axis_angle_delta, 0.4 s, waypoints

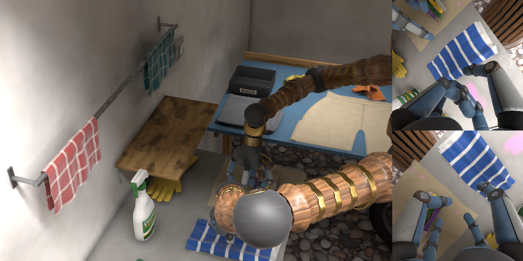R 526 -51 1018, 0 25 -97, 100 0 0, 48, tips 0 -31 173, 76 0 188, 0 37 179, -76 0 188. L 519 171 1039, 5 -40 -92, -99 -13 0, 38, tips 0 30 175, -27 0 110, 0 -27 179, 12 0 139. Base. Camera 279 1205 2206, 27 -76 -59, -95 -32 -1

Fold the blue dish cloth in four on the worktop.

right position: 0.3 5.4 -2.0; rotation: 0.92 -0.40 0.01 0.5; gripper: 5.4; thumb: 0.0 -0.6 0.5; index: -2.4 0.0 -0.1; middle: 0.0 0.0 0.0; ring: 0.9 0.0 -0.1
left position: 0.6 -0.3 -3.5; rotation: 0.42 -0.04 -0.91 4.5; gripper: 3.8; thumb: 0.0 0.0 0.0; index: 0.1 0.0 0.4; middle: 0.0 0.0 0.0; ring: 0.5 0.0 -1.1
base: 0.0 0.0 0.0
